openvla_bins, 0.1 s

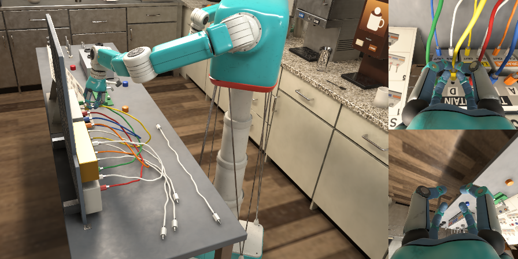R -27 -376 1826, -25 74 62, -96 -12 -25, 38, tips 0 -25 123, 26 0 123, 0 26 123, -26 0 123. L -410 -97 1440, -27 87 42, 90 38 -21, 13, tips 0 11 122, 10 0 122, 0 -15 123, -16 0 123. Base. Camera 881, 6 -85 -52

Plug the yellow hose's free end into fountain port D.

128 128 128 128 128 128 76 128 128 128 128 128 128 128 128 128 128 128 128 126 128 127 128 128 128 0 128 128 128 128 128 128 128 128 128 128 128 128 128 128 128
